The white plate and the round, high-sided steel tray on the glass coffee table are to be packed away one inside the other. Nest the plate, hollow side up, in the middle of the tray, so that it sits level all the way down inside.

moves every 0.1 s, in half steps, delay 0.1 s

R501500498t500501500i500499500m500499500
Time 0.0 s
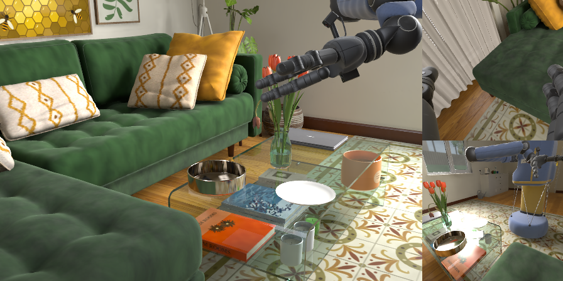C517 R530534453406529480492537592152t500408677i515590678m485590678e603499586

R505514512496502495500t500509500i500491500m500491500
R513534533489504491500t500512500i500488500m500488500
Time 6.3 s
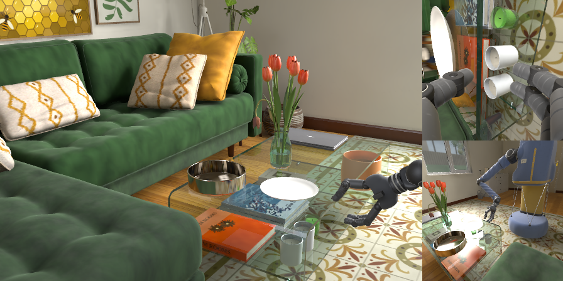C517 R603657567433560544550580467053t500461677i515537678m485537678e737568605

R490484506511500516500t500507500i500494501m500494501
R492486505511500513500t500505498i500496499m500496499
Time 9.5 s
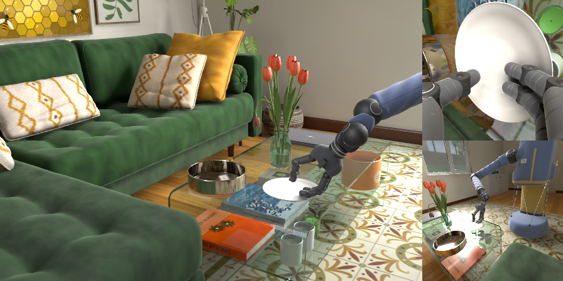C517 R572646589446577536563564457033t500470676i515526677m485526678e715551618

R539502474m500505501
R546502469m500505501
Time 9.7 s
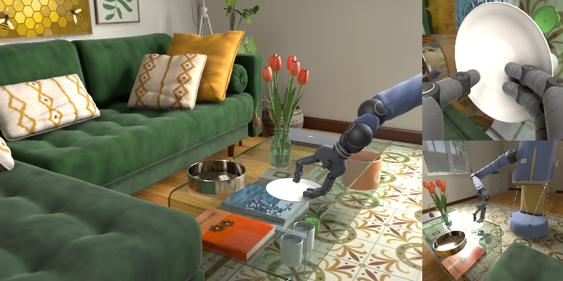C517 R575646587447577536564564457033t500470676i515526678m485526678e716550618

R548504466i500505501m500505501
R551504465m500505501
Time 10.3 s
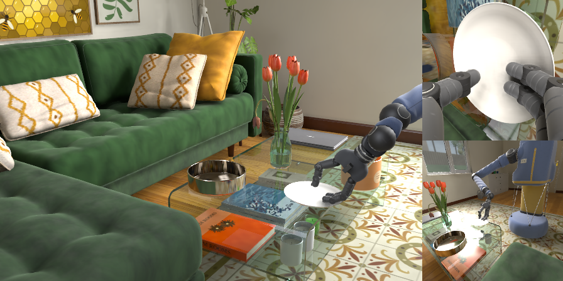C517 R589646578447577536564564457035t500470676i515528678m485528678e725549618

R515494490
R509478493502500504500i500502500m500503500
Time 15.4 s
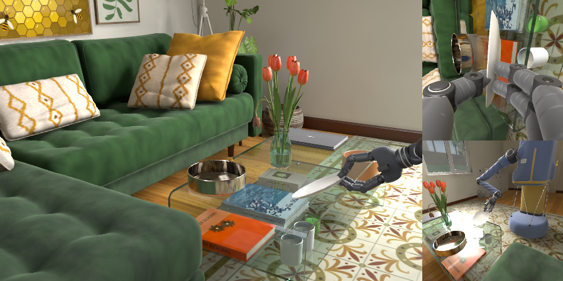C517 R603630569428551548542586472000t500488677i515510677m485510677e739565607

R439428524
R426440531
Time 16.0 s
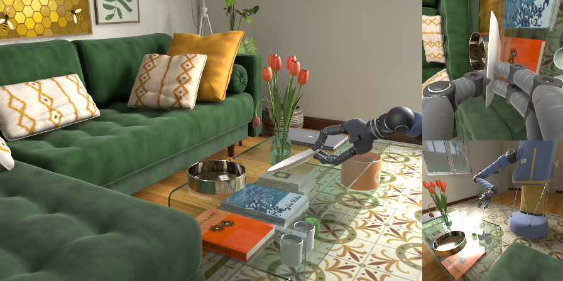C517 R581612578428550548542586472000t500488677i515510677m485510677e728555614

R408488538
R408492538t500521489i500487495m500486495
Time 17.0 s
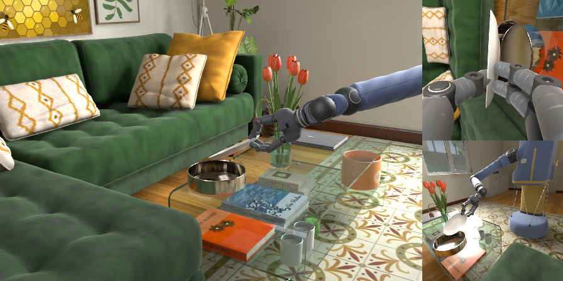C517 R532608600428550548542586473000t500488677i515510677m485510678e699556616

R471502510
hold
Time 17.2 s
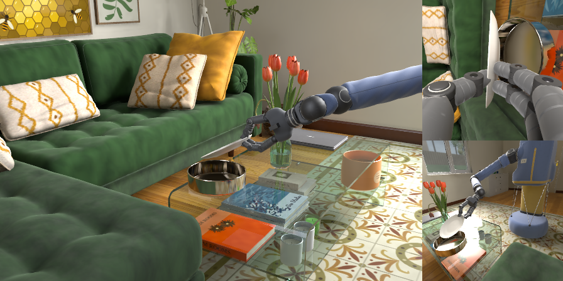C517 R526609602428550547542586472000t500488677i515510677m485510678e695557615

Rt500522488m500486494
hold
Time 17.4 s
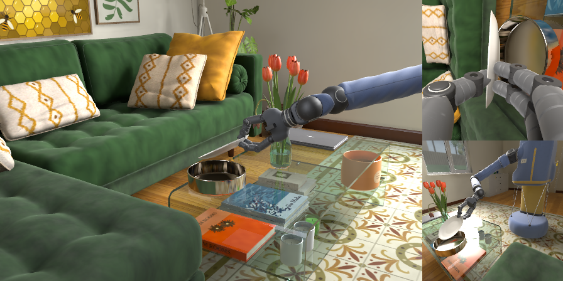C517 R525609602428551547542586472000t500488677i515510677m485510678e693557615

R500500500
R487508506
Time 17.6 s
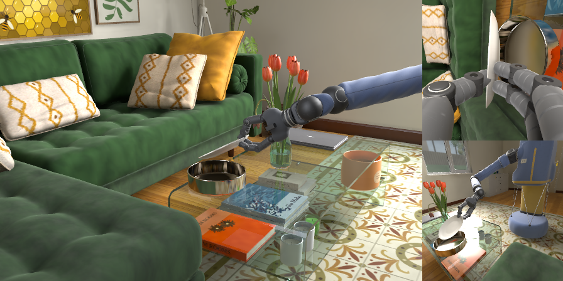C517 R525609602428550547542586472000t500488677i515510677m485510678e694557615

R472518511
R468536511
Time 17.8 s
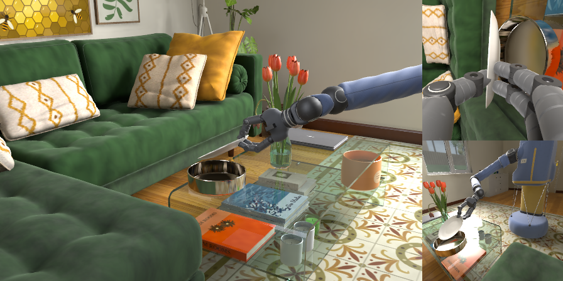C517 R524610603428551547542586472000t500488677i515510677m485510678e693557614

R479550508
R489560503
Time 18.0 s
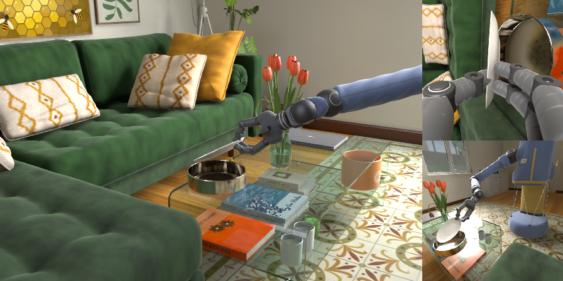C517 R520613605428551547542586472000t500488677i515510677m485510678e690559613

R495560501
R496554500500500500500
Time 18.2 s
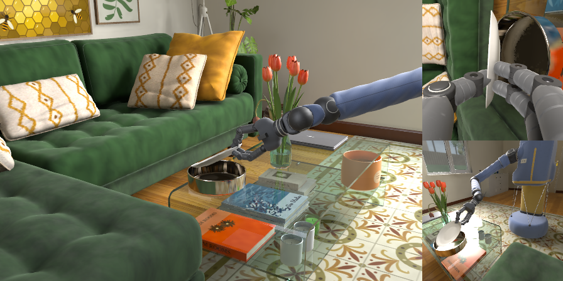C517 R518620606428551547542586472000t500488677i515510677m485510678e688561612

R497550501499500497500
R497538501496500495500
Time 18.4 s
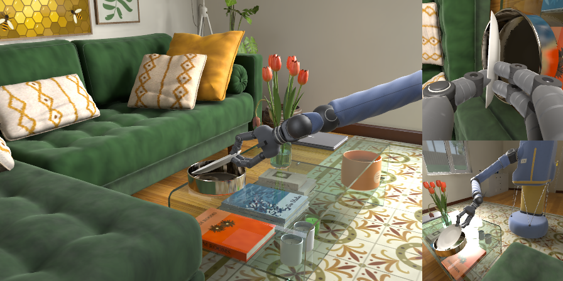C517 R518626606428551547543586472000t500488677i515510677m485510678e687563611

R500530500495500492500
R498516499495500492500
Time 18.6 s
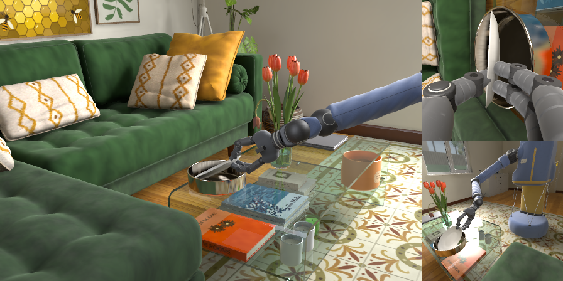C517 R518630606429553546545585471000t500488677i515510677m485510678e686564610

R498512499494500490500
R498508499493500489500
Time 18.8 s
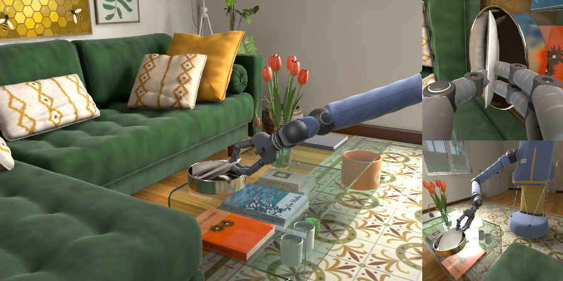C517 R517633606431556545547583469000t500489677i515510677m485510678e685565609

R500506500491500488500
R500504500492500486500
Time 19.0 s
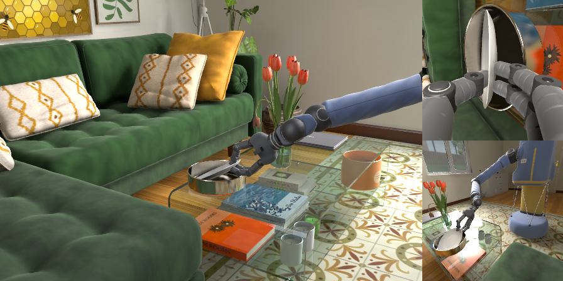C517 R517634606433560544551580467000t500489677i515510677m485510678e684566609

R497502501490500485500
R497502501490500485500
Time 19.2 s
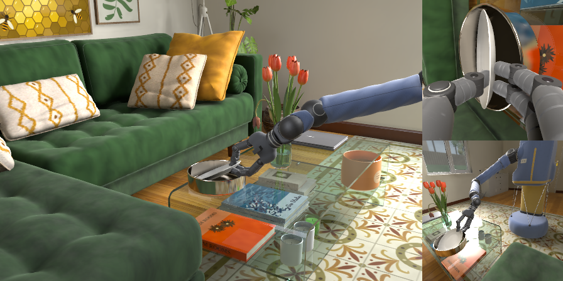C517 R517635606436565542554576465000t500489676i515510678m485510678e683566608

R497502501490500485500
R500500500493500489500
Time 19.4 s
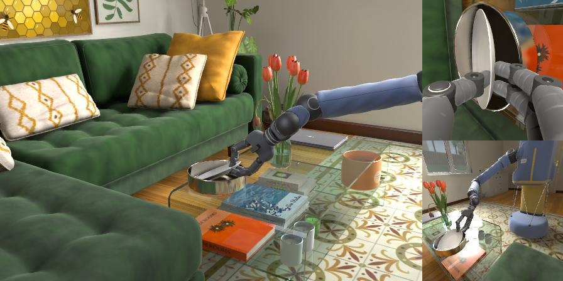C517 R517635606440570539558572462000t500490676i515510678m485510678e680567607

hold
hold
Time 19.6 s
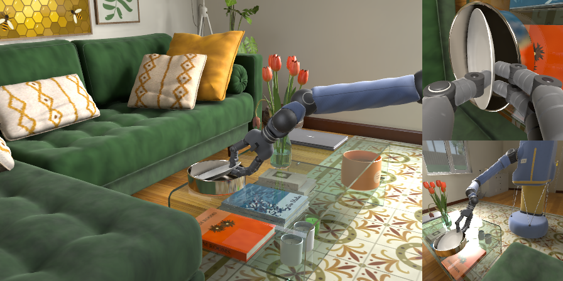C517 R517636606443573537561568460000t500490676i515510678m485510678e678568606

hold
R501496498499500497500t500513494i500492497m500491497
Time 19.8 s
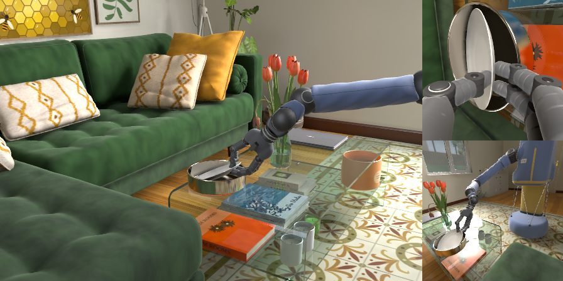C517 R517636606443574537562568460000t500490676i515510678m485510678e677568606

R504490498t500502499i500499499m500498499
R506486494t500499500i500501500m500501500
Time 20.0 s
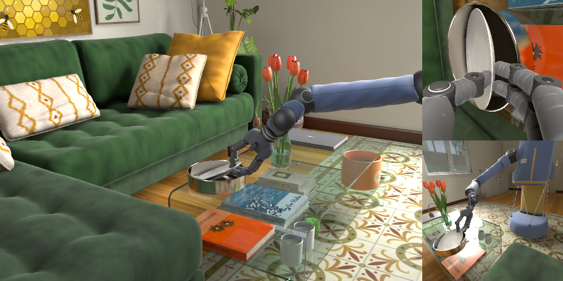C517 R517635606444574536562567460000t500490676i515510678m485510678e677568606

R510488494t500497500i500503500m500502500
R512492491t500497500i500503500m500503500
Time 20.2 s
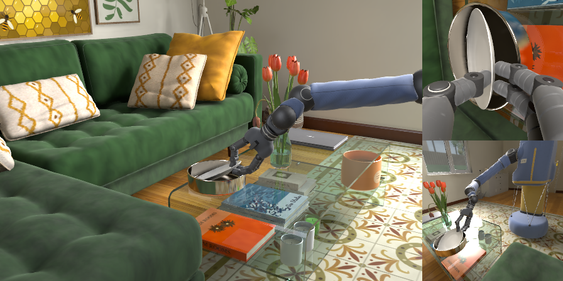C517 R518634606444575536563567459000t500489677i515511678m485512678e677567606

R512496491t500493500i500506500m500505499
R513498489t500493500i500507500m500506499
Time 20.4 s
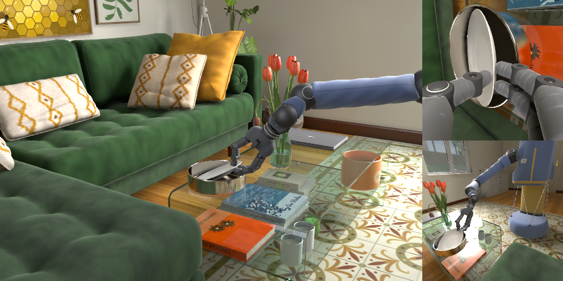C517 R519633605444575536563567459004t500487676i515513678m485514679e678567607

R513496489t500494500i500506500m500505499
R514492488i500502500m500502500
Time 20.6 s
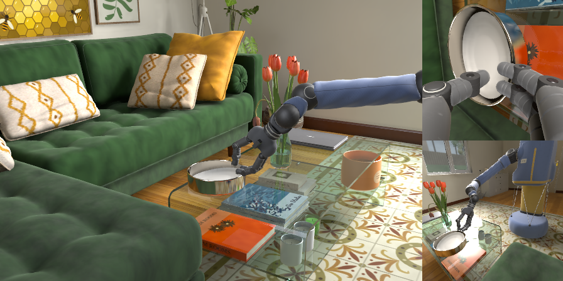C517 R520633604444575536562567459011t500483677i515517678m485517678e679567607

R517486487t500495500i500503500m500503500
R524474484t500488500i500511500m500511500
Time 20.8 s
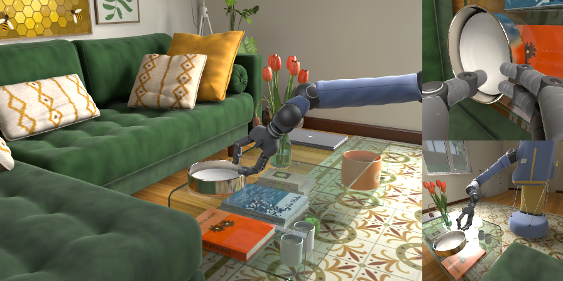C517 R522632603444575536562567459017t500480677i515520678m485520678e680567607

R530460481t500480500i500519500m500519500
R536446475502500501500t500475500i500523500m500524500
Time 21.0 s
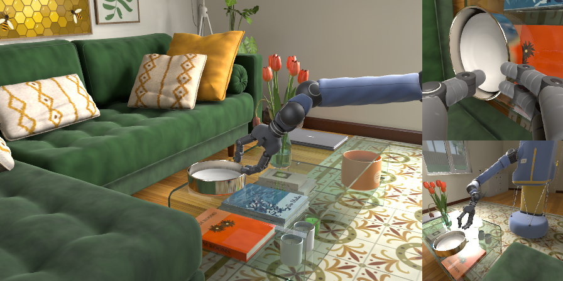C517 R524630602444574536562567459023t500476677i515522678m485522678e682567608

R542436472502500504500t500478500i500522500m500522500
R547432467503500506500i500515500m500515500
